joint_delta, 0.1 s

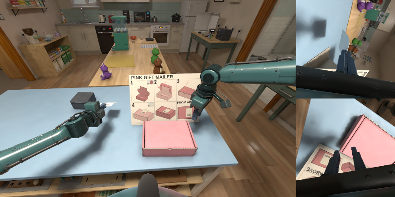R joints 109 41 -123 95 103 -69 3, 490 -224 180, 0 0 -100, -71 71 0, 30. L joints 36 54 -58 109 -7 -43 -13, 580 237 157, 93 -11 -35, 35 1 94, 0. Torso joints 444. Base. Head 0 39. Camera 115 0 584, 78 0 -63, 0 -100 0

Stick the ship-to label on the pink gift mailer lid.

L483432486549456397490499
